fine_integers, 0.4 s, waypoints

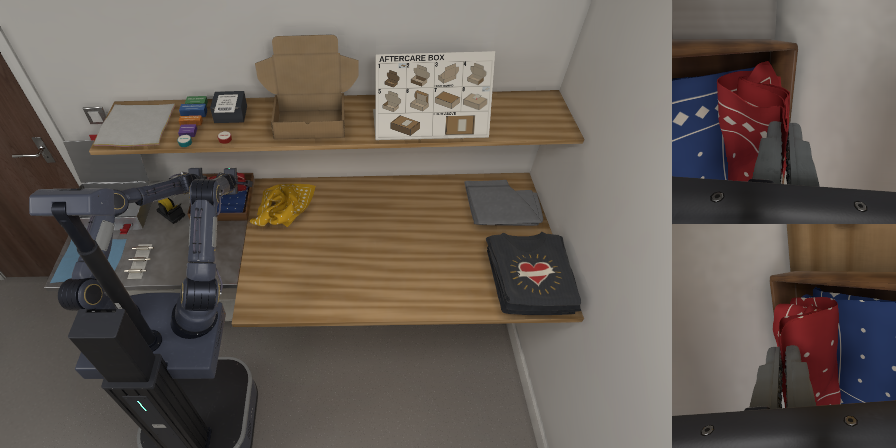R 758 -195 932, 78 3 -62, -62 0 -78, 4. L 774 -45 921, 78 -4 -62, 62 -1 78, 4. Base. Camera -845 -709 2449, 66 3 -75, 1 -100 -3
75788,-19494,93159,-16827,16645,-7813,368,77448,-4513,92095,16933,16518,7773,398,0,0,0

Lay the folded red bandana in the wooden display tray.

70087,-19412,88314,-18581,18504,-5678,70,71747,-4399,87733,18661,18316,5670,95,2,7,-1
